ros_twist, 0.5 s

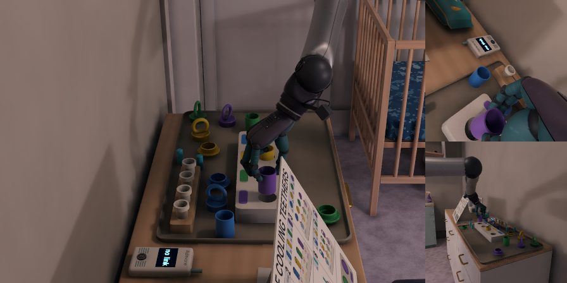R 573 201 112, 0 0 -100, 94 34 0, 32, tips 15 21 124, 24 68 126, 6 69 125, -10 43 56, -22 41 51. Base. Camera 665 1368 839, 2 -87 -48, -100 0 -4

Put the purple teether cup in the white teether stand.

twist: {linear: {x: -0.002, y: 0.004, z: -0.020}, angular: {x: 0.00, y: 0.00, z: 0.00}}
gripper: {position: 0.018}
thumb: {thumb_x: 0.000, thumb_y: 0.000, thumb_z: 0.000}
index: {index_x: 0.000, index_y: 0.000, index_z: 0.000}
middle: {middle_x: 0.000, middle_y: 0.000, middle_z: 0.000}
ring: {ring_x: 0.000, ring_y: 0.000, ring_z: 0.000}
little: {little_x: 0.000, little_y: 0.000, little_z: 0.000}
cmd_vel: {linear: {x: 0.000, y: 0.000}, angular: {z: 0.000}}
